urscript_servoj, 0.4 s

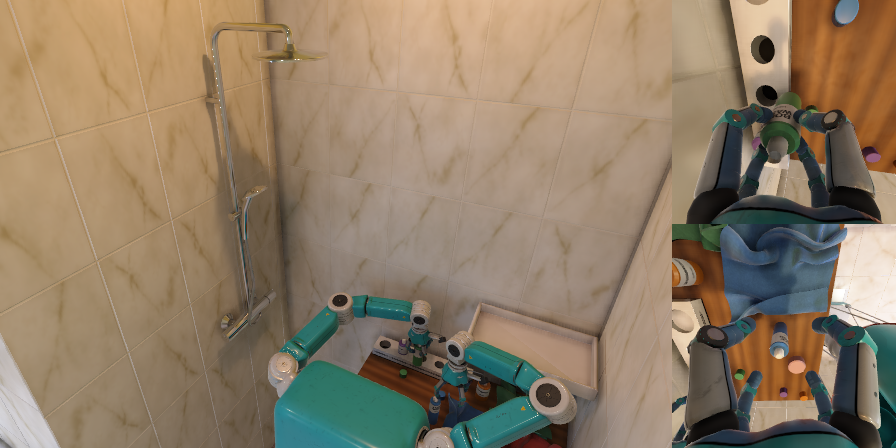R joints 139 80 -107 134 -53 78 115, 302 -230 189, 0 0 -100, -71 70 0, 81, tips 0 -47 123, 47 0 123, 0 47 123, -47 0 123. L joints 106 17 -71 73 -90 93 -57, 486 -53 134, 17 0 -98, -69 -71 -12, 33, tips 0 23 123, 25 0 123, 0 -24 123, -21 0 123. Torso joints 332. Base. Camera -703 -368 1357, 76 43 -49, 50 -87 0
servoj([2.4319, 1.3963, -1.8590, 2.3341, -0.9264, 1.3588, 1.9991]) # right
rq_move(91) # right
set_thumb([0.000, -0.047, 0.123]) # right
set_index([0.047, 0.000, 0.123]) # right
set_middle([0.000, 0.047, 0.123]) # right
set_ring([-0.047, 0.000, 0.123]) # right
servoj([1.8563, 0.3026, -1.2343, 1.2662, -1.5646, 1.6227, -0.9985]) # left
rq_move(188) # left
set_thumb([0.000, 0.023, 0.123]) # left
set_index([0.025, 0.000, 0.123]) # left
set_middle([0.000, -0.024, 0.123]) # left
set_ring([-0.021, 0.000, 0.123]) # left
set_torso([0.332])
set_base([0.000, 0.000, 0.0000])

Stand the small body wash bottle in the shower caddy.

rq_move(90) # right
set_thumb([0.000, -0.048, 0.124]) # right
set_index([0.047, 0.000, 0.124]) # right
set_middle([0.000, 0.047, 0.124]) # right
set_ring([-0.048, 0.000, 0.123]) # right
servoj([1.8677, 0.2225, -1.2513, 1.0040, -1.5813, 1.5961, -1.1819]) # left
rq_move(218) # left
set_thumb([0.000, 0.006, 0.115]) # left
set_index([0.004, 0.000, 0.113]) # left
set_middle([0.000, 0.000, 0.112]) # left
set_ring([0.001, 0.000, 0.112]) # left
set_base([0.000, 0.000, 0.0002])
